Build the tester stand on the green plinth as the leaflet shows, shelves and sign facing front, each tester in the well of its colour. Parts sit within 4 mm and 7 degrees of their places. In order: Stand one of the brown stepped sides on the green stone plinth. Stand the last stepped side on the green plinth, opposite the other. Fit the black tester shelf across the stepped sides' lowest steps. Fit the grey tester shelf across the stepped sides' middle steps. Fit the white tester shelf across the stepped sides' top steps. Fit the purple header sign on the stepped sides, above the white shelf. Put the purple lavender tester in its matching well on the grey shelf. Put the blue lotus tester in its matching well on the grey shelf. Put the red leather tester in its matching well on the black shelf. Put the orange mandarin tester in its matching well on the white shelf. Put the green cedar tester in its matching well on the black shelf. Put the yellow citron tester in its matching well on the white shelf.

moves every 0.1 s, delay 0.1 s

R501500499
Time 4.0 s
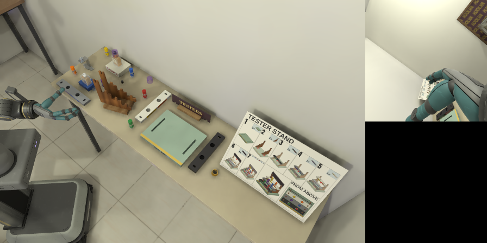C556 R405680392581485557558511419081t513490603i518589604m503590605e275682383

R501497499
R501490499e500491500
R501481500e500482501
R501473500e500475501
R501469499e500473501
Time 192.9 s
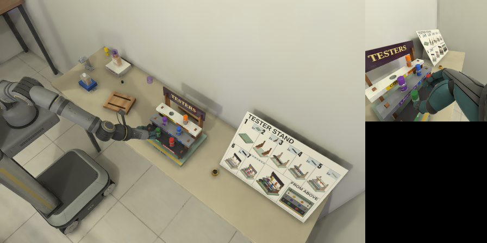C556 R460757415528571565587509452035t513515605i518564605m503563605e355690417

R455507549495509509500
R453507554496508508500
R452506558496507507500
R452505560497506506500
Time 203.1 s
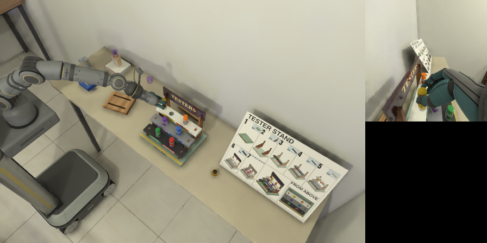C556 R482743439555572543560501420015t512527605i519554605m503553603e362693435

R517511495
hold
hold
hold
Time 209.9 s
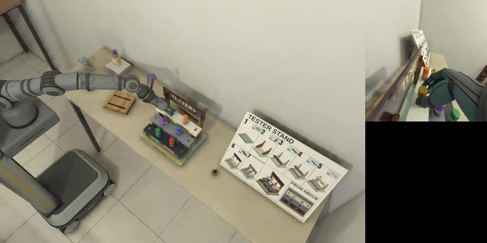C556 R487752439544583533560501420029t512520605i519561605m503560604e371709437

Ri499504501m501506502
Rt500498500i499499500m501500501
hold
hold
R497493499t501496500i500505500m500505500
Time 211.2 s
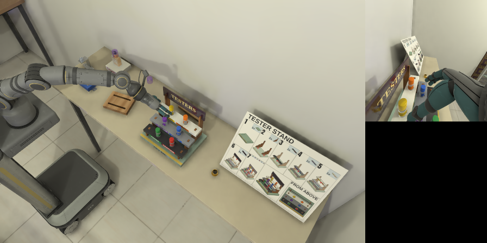C556 R479737426549582529553498415075t513495605i518583606m503583605e362693431

R495486472501507502500
R497491483
R499496492500502501500
hold
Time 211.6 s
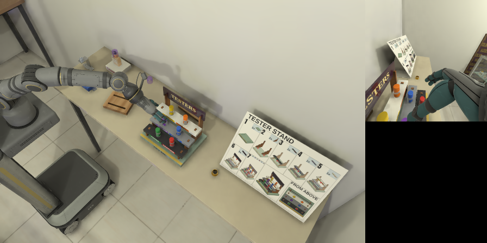C556 R478733419549583527547500412075t513495605i518583606m503583605e362693429

hold
hold
hold
hold
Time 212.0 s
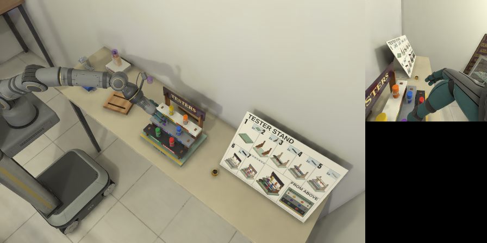C556 R478733419549583526547500412075t513495605i518583606m503583605e362693429

hold
hold
hold
hold
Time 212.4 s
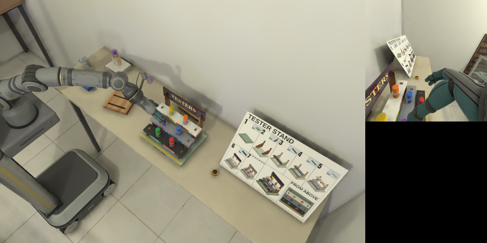C556 R478733419549583526547500412075t513495605i518583606m503583605e362693429

done
